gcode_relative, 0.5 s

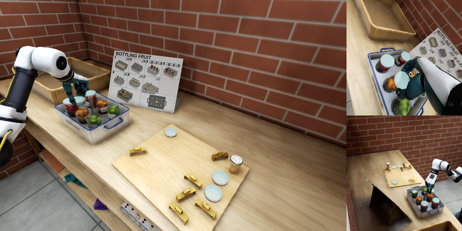R 625 -257 155, 0 0 -100, 95 30 0, 49, tips 15 14 124, 24 78 125, 6 78 125, -10 42 56, -22 41 51. Base. Camera 112 -816 525, 80 20 -56, 27 -96 4

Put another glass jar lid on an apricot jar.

G91 G1 X1.2 Y0.4 Z-15.0 A0.0 B0.0 C0.0 S34.5
